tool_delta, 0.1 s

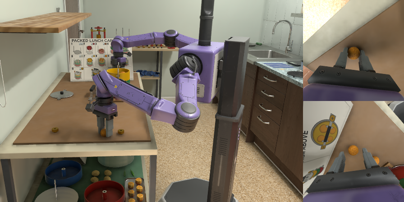R -205 472 1849, 0 100 0, 77 0 -64, 54. L -174 508 1068, 0 100 0, -78 0 63, 36. Base. Camera 536, 1 33 94, 100 -2 0

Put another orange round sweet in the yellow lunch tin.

R499499513 L495504484500500500499 B500500500
